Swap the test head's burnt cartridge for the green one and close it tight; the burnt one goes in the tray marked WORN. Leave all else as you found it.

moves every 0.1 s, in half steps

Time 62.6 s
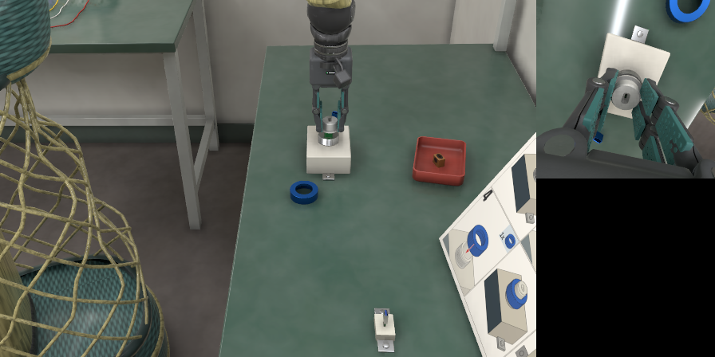C536 R524667522500600500400500509030e490512460

R501508503
R501510503
R502508501
R500508500
R500510500
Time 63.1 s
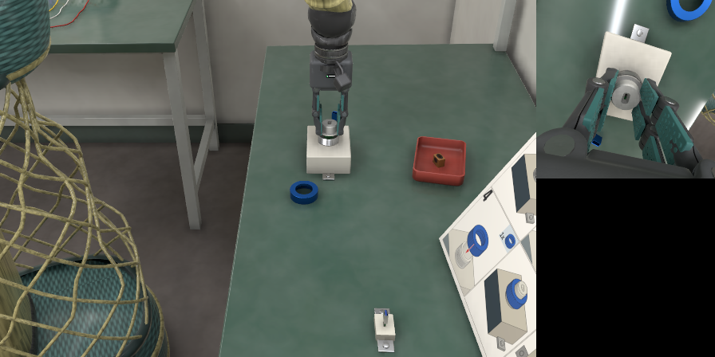C536 R524670522499600500400499509030e491514461

R502512501
R504512501
R502508501
hold
R503502499
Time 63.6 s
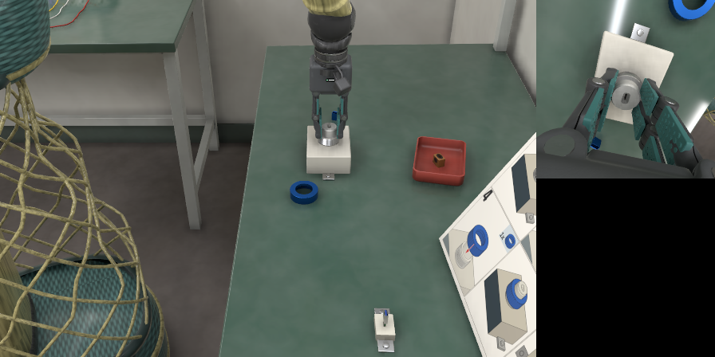C536 R524672522499600500400499509030e492515462

hold
hold
R500500500
hold
hold
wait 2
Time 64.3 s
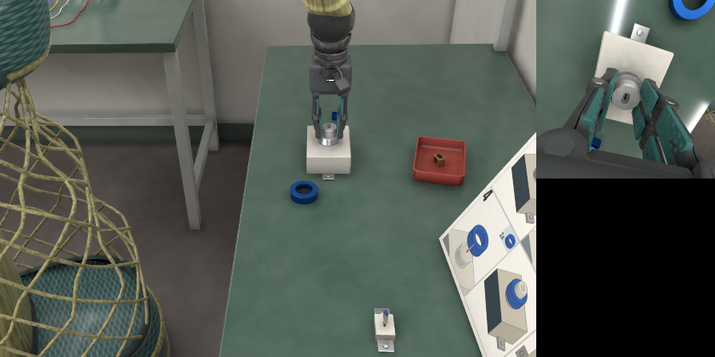C536 R524672522500600500400500509030e492515462

hold
hold
hold
R500500500500500500516
hold
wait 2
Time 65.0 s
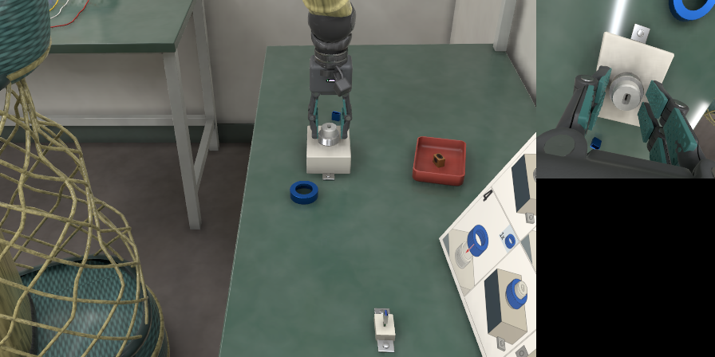C536 R524672522499600500400499509046e492515462

R499496502500500500534
R499482502
R499468497500496500500
R491462477500482500500
R478466457500464500500e472482441
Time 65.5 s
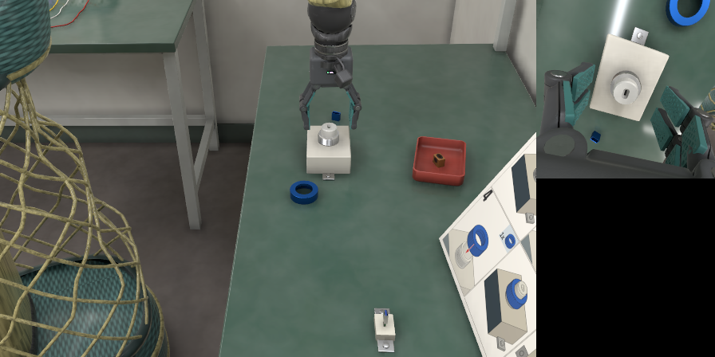C536 R524666520500600500400500503080e489511458

R467482435500450500500e467492423
R460496420500442500500e464500416
R460502420499442502500e464504421
R461504426499444502500e464504428
R465508433499450502500e467506437
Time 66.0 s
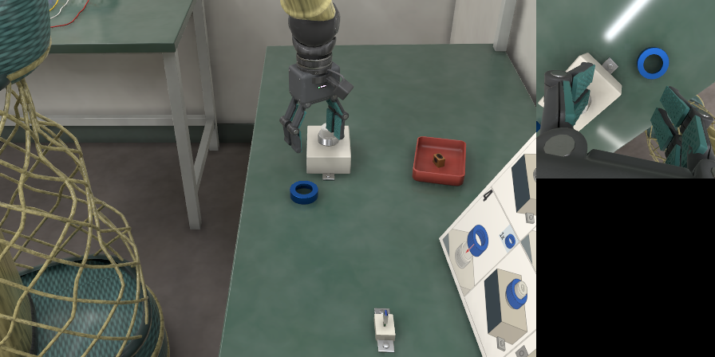C536 R515664502500600500409500458080e479510436

R472512445500458500500e475508452
R481522461500466500500e489512473
R487530477497472501500e503520492
R494528491497478501500e509518501
R498522499500484500500
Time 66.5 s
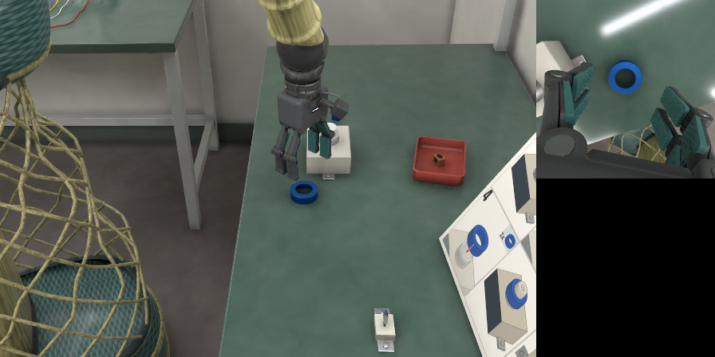C536 R509670491500600500430500428080e477514429

R499510502500492500500
hold
hold
hold
R500516500500500500488
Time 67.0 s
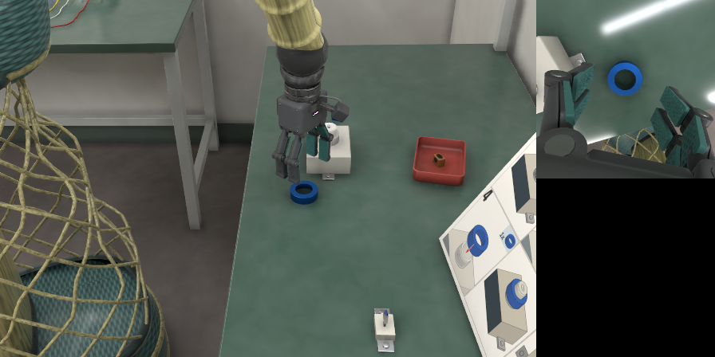C536 R509672491500600500433500426080e477515430

R500532500
R500544500
R501546503e521532516
R499542502e517530511
R500534500501500498500e514524512
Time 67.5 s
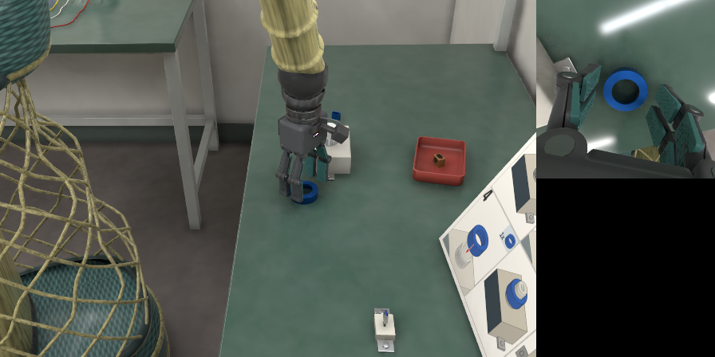C536 R509684491499600500433499426068e483522434

R500524500e508516506
R499516502
R499508502
hold
hold
R498500499500500500475
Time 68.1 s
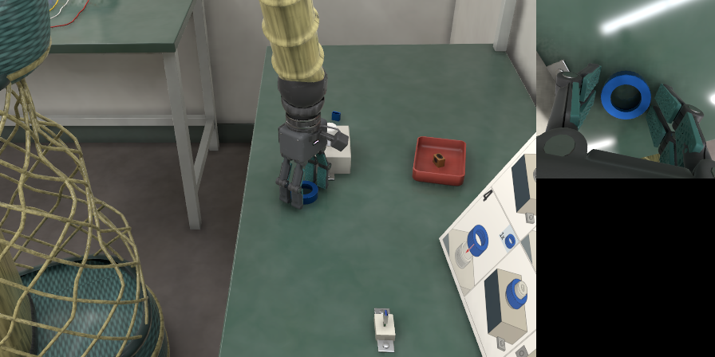C536 R509687491500600500433500426068e484525436

hold
hold
R499498502
hold
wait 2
R500478500
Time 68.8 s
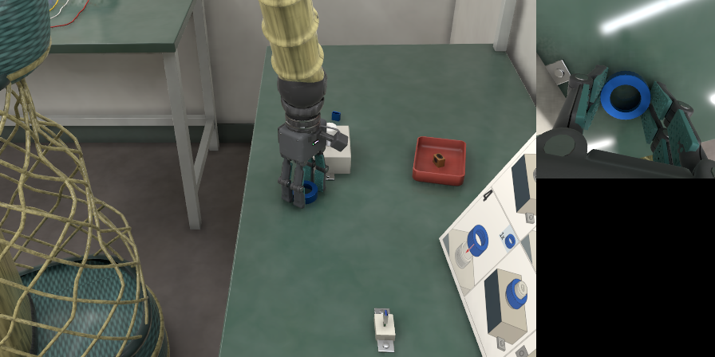C536 R509687490500600500433500426053e484525436

R500454500500496500500
R499430502500478500500e471454476
R499418504499460502500e466450472
R507412519499450502500e469448484
R517416536499444502500e479454498
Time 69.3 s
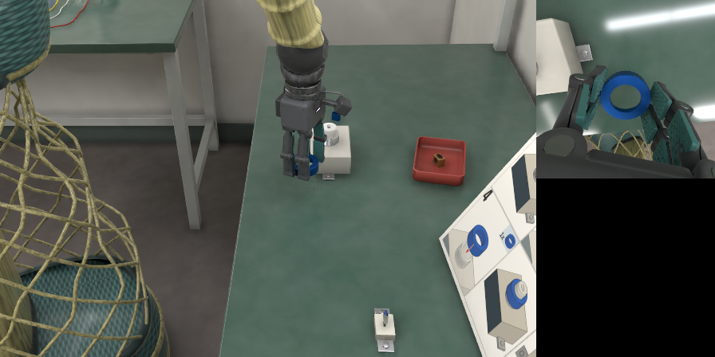C536 R509669492500600501455501411053e477513430

R530444563497442501500e507476529
R542472585499444502500e533498555
R544490592499446502500e540510565
R544496589500448500500e538516562
R537504575501458498500
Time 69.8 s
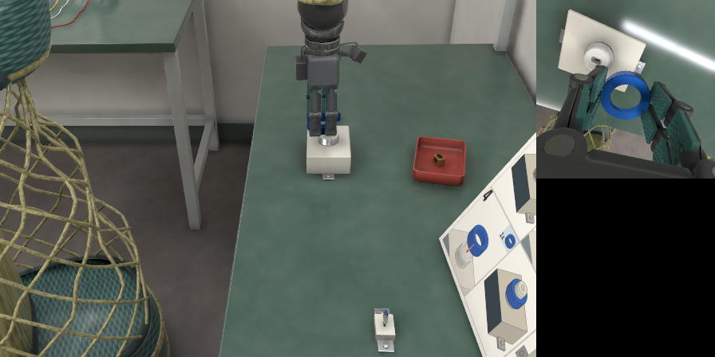C536 R520661513499600499505499400053e483512444

R531510562503468499500
R518526538503484499500
R508538517
R501534506501500498500
R499524502
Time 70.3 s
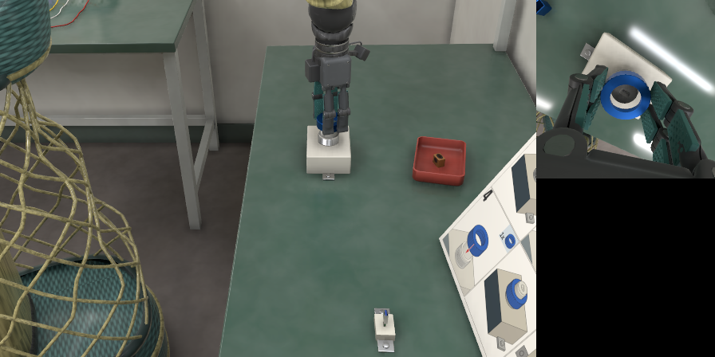C536 R525667522499600500520500402053e490517453

hold
R500502500
hold
hold
hold
R496502502
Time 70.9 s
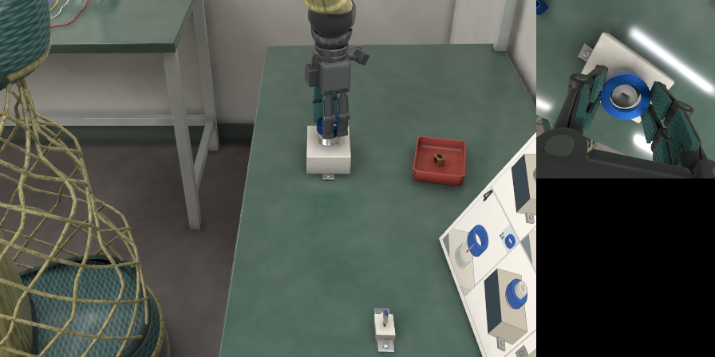C536 R525669522500600500520500402053e490518454

R494504501
R496506502
R499508502e502510497
R500508500
R498508499
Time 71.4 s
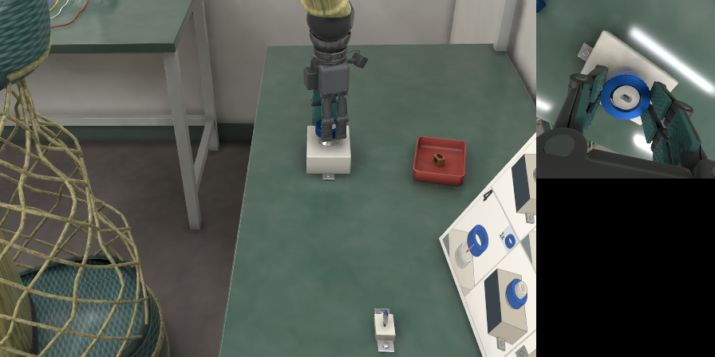C536 R524671522500600500520500402053e491520454

R497508501
R499506502
R501504503
R500504500
hold
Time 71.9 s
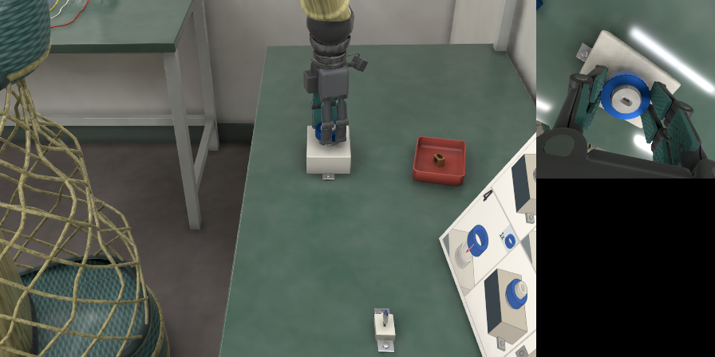C536 R524673522500600500520500402053e491521455

hold
R500502500500542500500
R500502500500586500500e503486521
R500502500501600498500
R500502500501602498500e502482526
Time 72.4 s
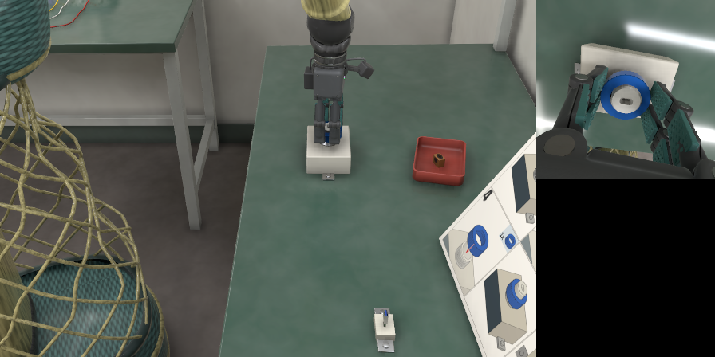C536 R524673522500600500470500405053e492518459

R500502500501604498500
R500502500499604497500e503478536
R500502500499608497500
R500502500499608497500
R500502500499606497500
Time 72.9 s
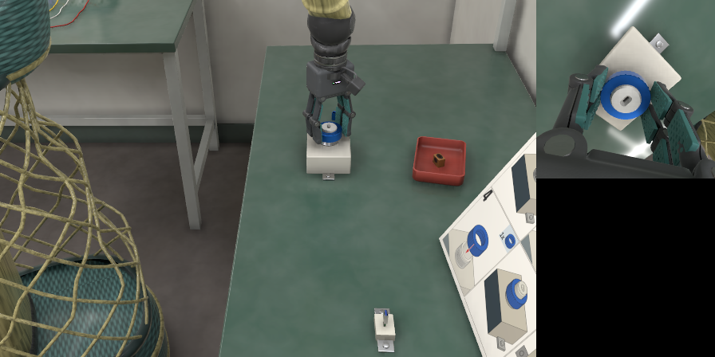C536 R524673522499600500403499474053e492512468

R500502500499606497500
R501502498499606497500e500472565
R501502498499606497500
R501502498498606499500
R500502500498604499500
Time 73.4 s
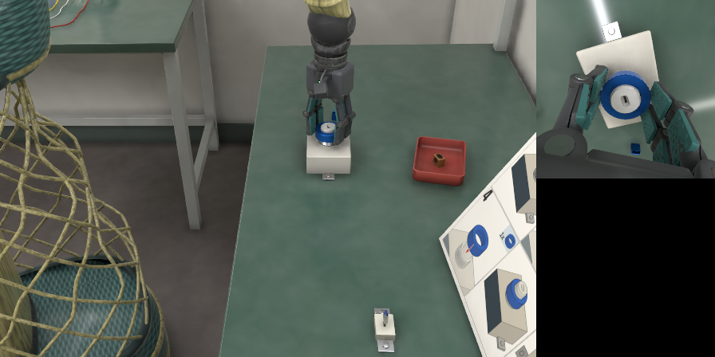C536 R524673522499600501420499561053e492505484

R500502500497604498500
R500502500497606501500e496484572
R500502500497606501500
R501502498497606501500
R501502498497606501500e494494559
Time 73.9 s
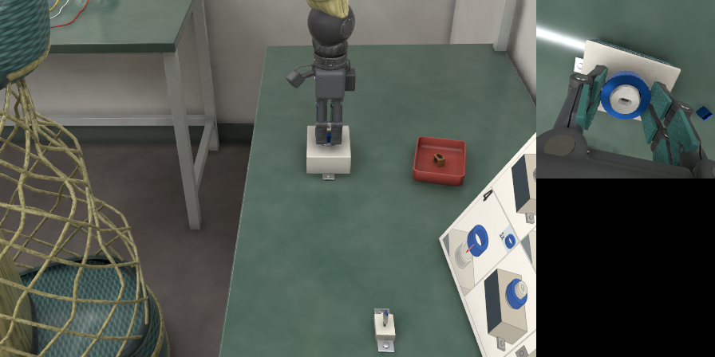C536 R524673522500600501519499598053e491501501

R501502498497604501500
R500502500497606501500
R500502500497606501500e494498549
R500502500497606501500
R500502500497604501500
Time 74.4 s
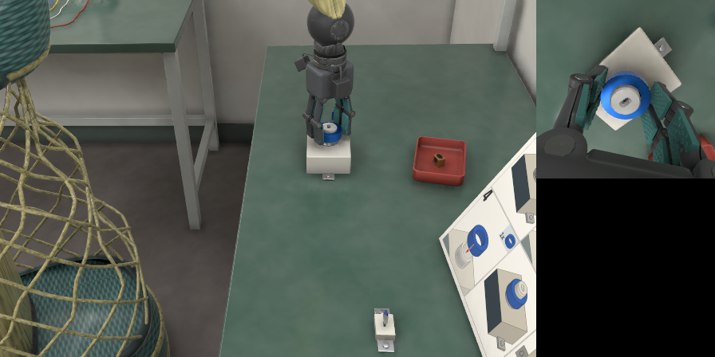C536 R524673522501600501593499536053e489500513

R500500500499568502500
R500500500499526502500
hold
R500500500499500502500
R500502500499500502512
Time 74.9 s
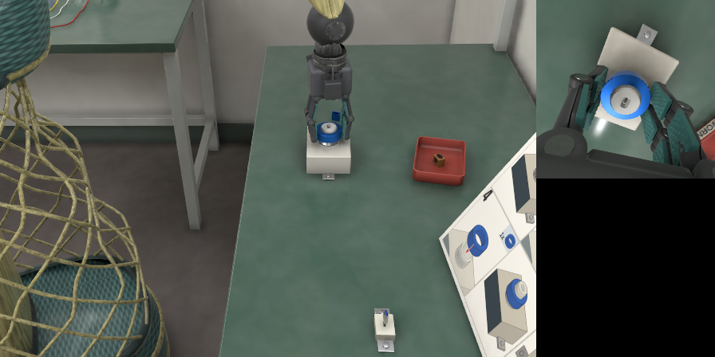C536 R524673522501600500600499505053e489500517

R500502500499496502500
R500500500499492502500
R500498500500474500500
R499498502500450500500
R500500500500424500500
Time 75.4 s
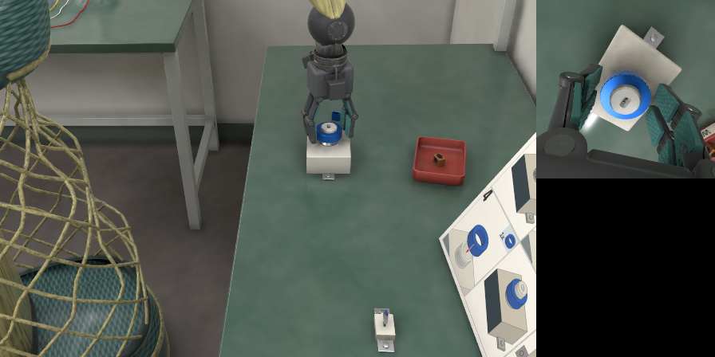C536 R524674522500600500597500526065e489500515

R501500498500402500500
R500500500500392500500e507502454
R499498502499390502500
R498498499499392502500
R500500500500394500500
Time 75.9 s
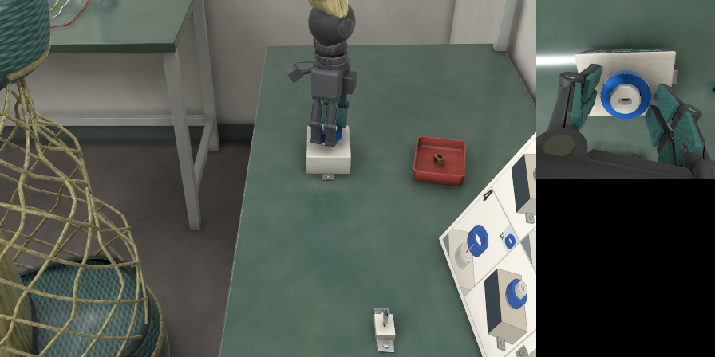C536 R524673522500600500540500592065e491501504

R499500502500392500500e507510440
R498500499500392500500
R500500500502390501500
R500500500501392503500
R500500500500392500500
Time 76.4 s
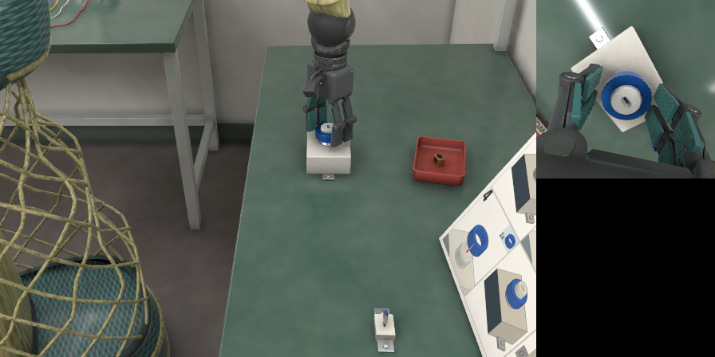C536 R524674522499600500433500574065e492505486

R499500502500392500500
R499500502500390500500e502528432
R500500500500392500500
R498500499500392500500e499530437
R499500502500390500500
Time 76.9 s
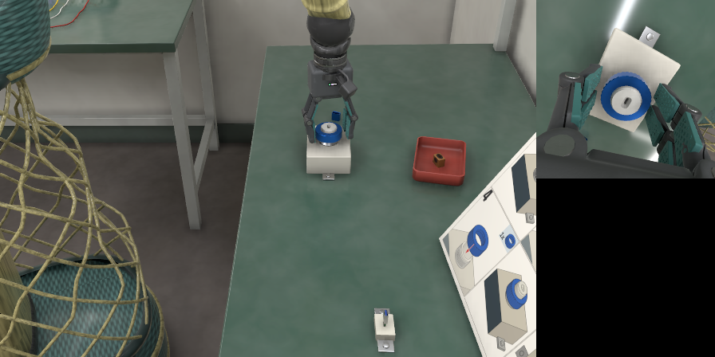C536 R524674522500600500402500480065e493512469

R499498502499392502500e497526450
R499498502499396502500
R499500502500396500500e497522464
R500500500502396501500
R500500500499396502500e497522469
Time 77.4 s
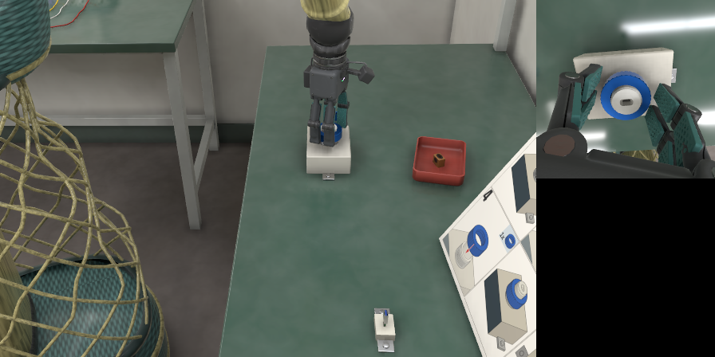C536 R524673522500600500465500406065e492519458

R499500502500396500500
R499500502500420500500
R499498502500462500500
R499498502500490500500
hold
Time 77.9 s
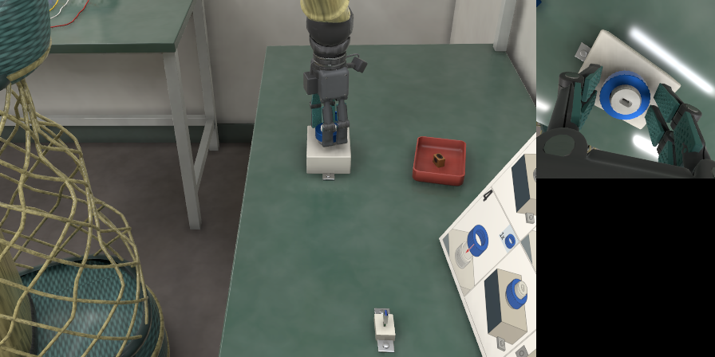C536 R524674522500600500521500402065e492521455

R499500502500500500478
hold
hold
hold
R500498500500524500500e500498500
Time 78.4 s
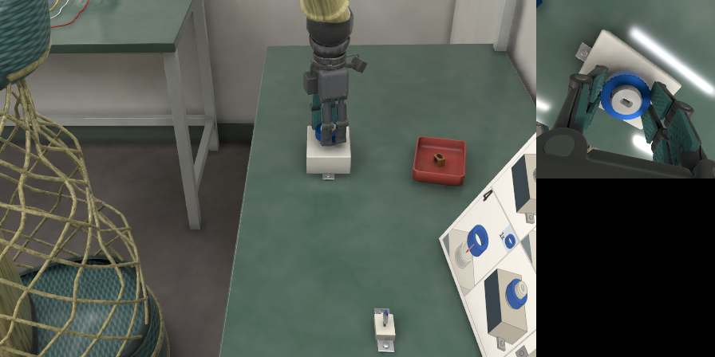C536 R524674522500600500521500402053e492521455

R500500500500566500500
R500500500500592500500e502486518
R500500500501600498500
R500500500501602498500e502482523
R500500500501604498500
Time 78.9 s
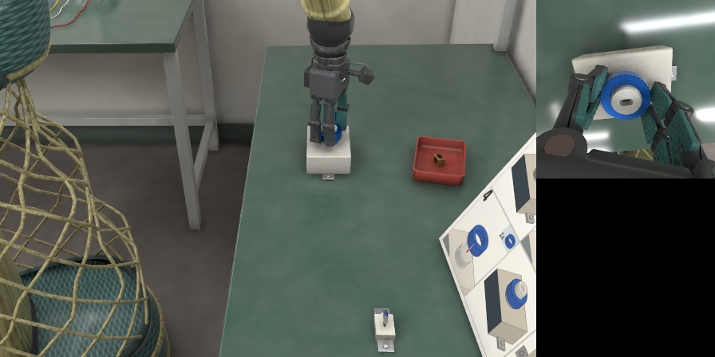C536 R524674522499600500444500417053e492518460

R500500500499606497500e503480536
R500500500499606497500
R500500500499606497500
R500500500499606497500
R500500500499606497500
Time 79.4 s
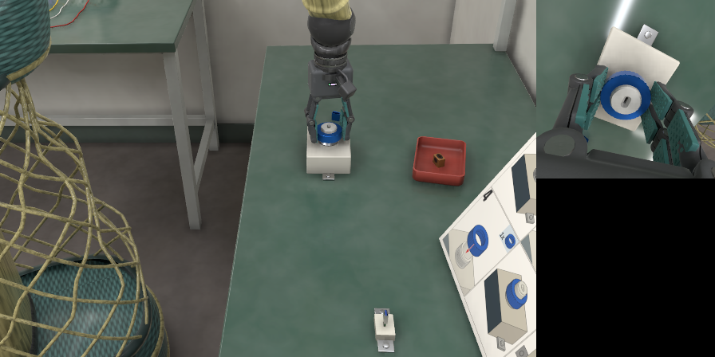C536 R524674522499600500400499503053e493512471

R501500498499608497500e500470565
R500500500499606497500
R498500499498606499500
R500500500497606498500
R498498499497604498500e495478576
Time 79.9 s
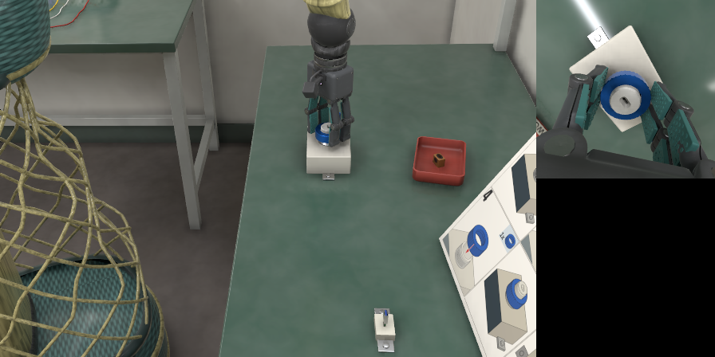C536 R524674522499600501442499581053e492504488

R500498500497606501500
R498498499497606501500
R498498499497606501500
R500498500497604501500
R500498500497606501500
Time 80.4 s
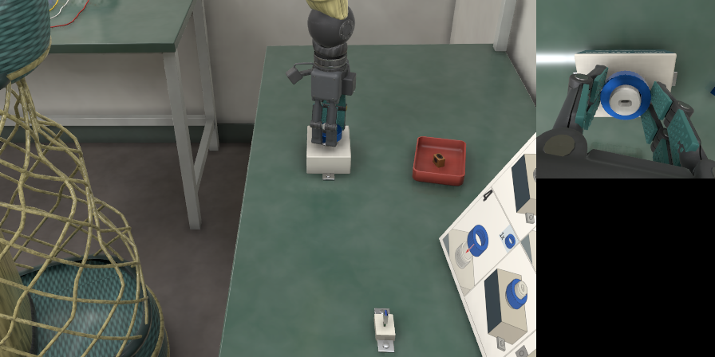C536 R524674522500600501547499588053e491501503

R500498500497606501500
R500498500497604501500
R500498500497606501500
R500498500497588501500
R500498500499548502500e497500519
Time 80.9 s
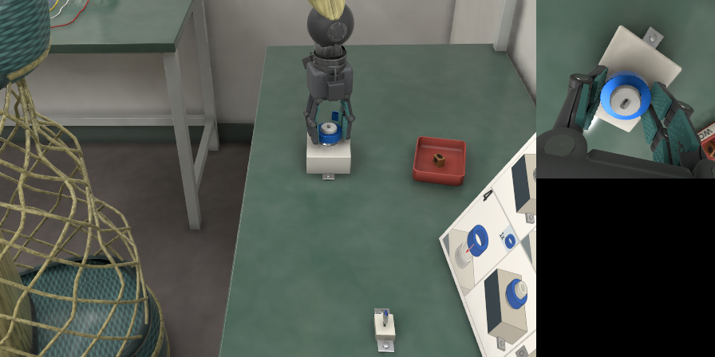C536 R524674522501600501598499518053e489501516

hold
hold
R500498500499496502511
R500498500499488502500
R499500502499466502500
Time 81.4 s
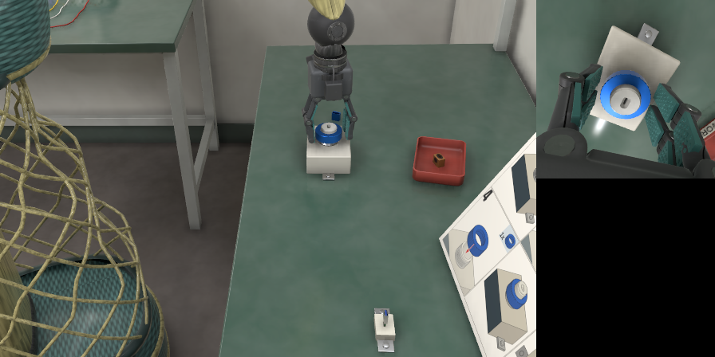C536 R524674522500600500600500509065e489500516

R499500502500444500500
R498500499500420500500e506502463
R498498499500400500500
R500500500499390502500
R500500500499390502500
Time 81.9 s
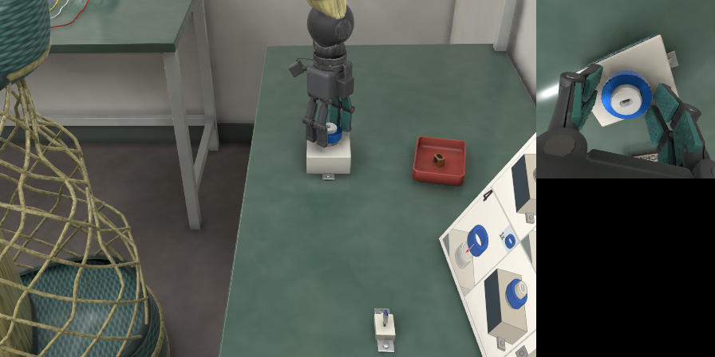C536 R524674522500600500563500577065e490501508

R499500502502392501500
R500498500502392501500e507508440
R498500499500392500500e507512440
R500500500500390500500
R500500500500392500500
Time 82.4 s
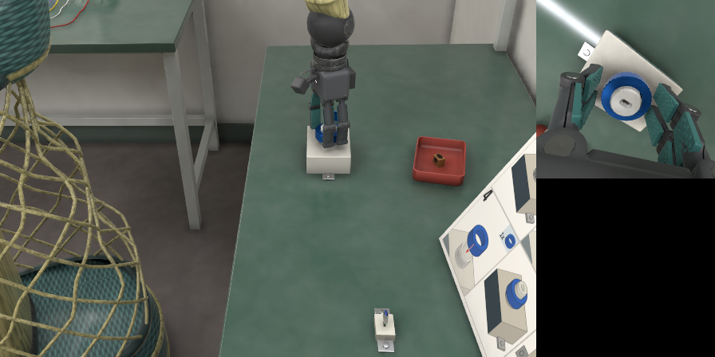C536 R524674522500600500465500594065e492504492

R502498501500392500500e504522428
R499500502500390500500
R500500500500392500500
R499500502499392502500e501530431
R499500502499390502500
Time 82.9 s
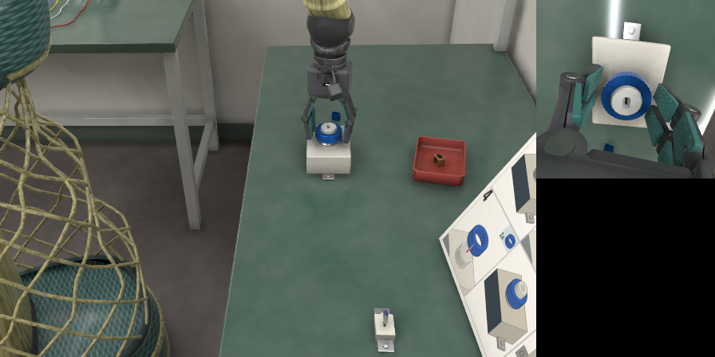C536 R524674522500600500401500517065e493510473

R500500500502394501500
R499498502502396501500e497526450
R499500502500394500500
R499500502500396500500e497522464
R499500502500398500500e497524464
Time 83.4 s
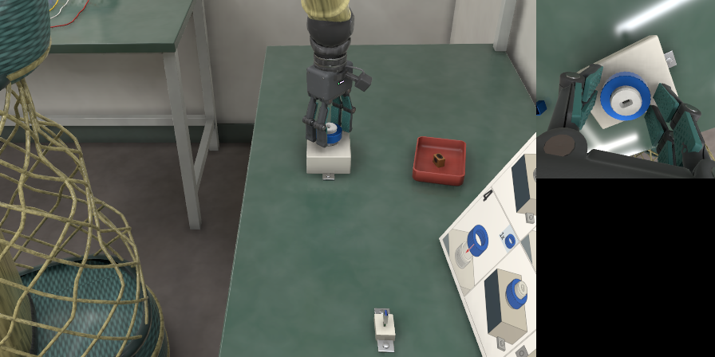C536 R524674522500600500426500432065e492517461

R499500502500398500500
R498500499499396502500e498520474
R499498502499396502500e496526466
R500500500500424500500e496528466
R500500500500466500500
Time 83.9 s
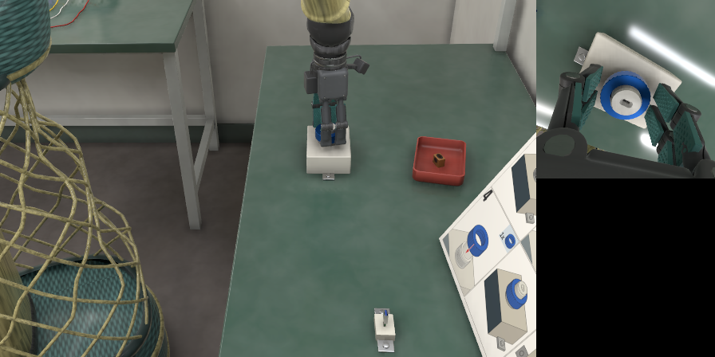C536 R524674522500600500517500401065e491523452

hold
R498498503500500500478
hold
hold
R500500500
